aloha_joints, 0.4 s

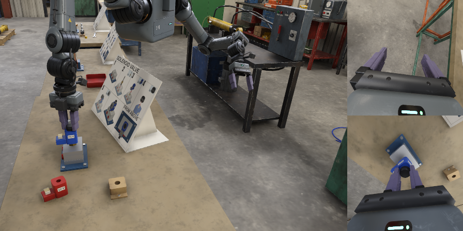R joints 12 133 -93 120 -11 12 163, 38 -625 134, 0 0 -100, 97 23 0, 27. L joints 24 34 -30 113 -66 -32 -102, 487 79 129, 39 -57 -73, -68 -71 19, 94. Torso joints 489. Base. Camera 688 -1261 619, -34 82 -45, 91 41 5
[0.421, 0.602, -0.525, 1.966, -1.160, -0.556, -1.773, 1.00, 0.209, 2.321, -1.614, 2.099, -0.184, 0.211, 2.837, 0.29, 0.489, 0.000, 0.000, 0.000]

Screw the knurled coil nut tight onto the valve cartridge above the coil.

[0.421, 0.601, -0.525, 1.966, -1.160, -0.556, -1.773, 1.00, 0.211, 2.321, -1.615, 2.098, -0.186, 0.212, 2.849, 0.42, 0.489, 0.000, 0.000, 0.000]
